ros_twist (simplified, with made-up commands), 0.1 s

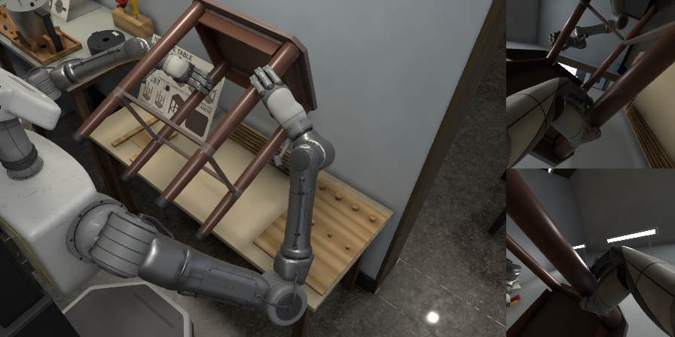R 592 -180 558, 55 83 -9, -32 31 90, 36, tips 14 21 134, 25 72 135, 6 74 135, -11 73 131. L 706 152 318, 53 -45 -71, 20 89 -42, 36, tips 14 -24 134, 26 -76 135, 7 -77 135, -11 -76 131. Base. Camera -119 -715 1218, 53 42 -74, 62 -79 0

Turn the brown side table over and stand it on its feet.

right_twist: {linear: {x: -0.080, y: 0.005, z: -0.023}, angular: {x: -0.04, y: -0.71, z: -0.02}}
right_gripper: {position: 0.021}
right_thumb: {thumb_x: 0.000, thumb_y: 0.000, thumb_z: 0.000}
right_index: {index_x: 0.000, index_y: 0.000, index_z: 0.000}
right_middle: {middle_x: 0.000, middle_y: 0.000, middle_z: 0.000}
right_ring: {ring_x: 0.000, ring_y: 0.000, ring_z: 0.000}
left_twist: {linear: {x: 0.064, y: -0.003, z: 0.062}, angular: {x: -0.04, y: -0.69, z: -0.01}}
left_gripper: {position: 0.021}
left_thumb: {thumb_x: 0.000, thumb_y: 0.000, thumb_z: 0.000}
left_index: {index_x: 0.000, index_y: 0.000, index_z: 0.000}
left_middle: {middle_x: 0.000, middle_y: 0.000, middle_z: 0.000}
left_ring: {ring_x: 0.000, ring_y: 0.000, ring_z: 0.000}
cmd_vel: {linear: {x: 0.000, y: 0.000}, angular: {z: 0.00}}
